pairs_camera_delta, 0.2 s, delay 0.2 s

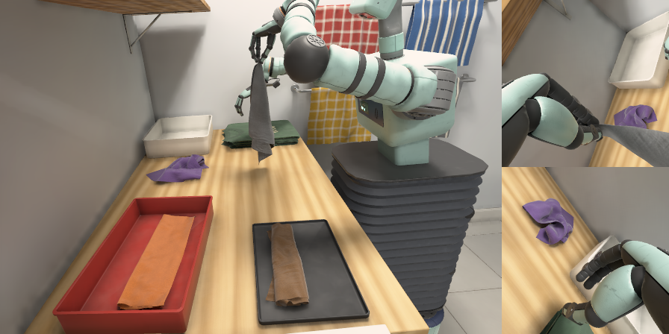R -17 -220 1178, -4 90 43, -97 8 -24, 28, tips 12 19 104, 18 60 105, 4 60 105. L 25 -327 878, -21 89 41, 86 37 -36, 0, tips 11 -30 105, 15 -43 105, 4 -41 105. Base. Camera 1258, -5 -90 -43

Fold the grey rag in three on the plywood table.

R: position x=+0 y=+0 z=+0 rotation rx=+0.0 ry=+0.0 rz=+0.0 thumb thumb_x=+0 thumb_y=+0 thumb_z=+0 | L: position x=+2 y=-23 z=+10 rotation rx=-0.3 ry=+1.4 rz=+1.0 thumb thumb_x=+3 thumb_y=-20 thumb_z=-8 index index_x=+2 index_y=+14 index_z=-6 middle middle_x=+0 middle_y=+5 middle_z=-3 | base forward=+0 left=+0 turn_left=+0.0
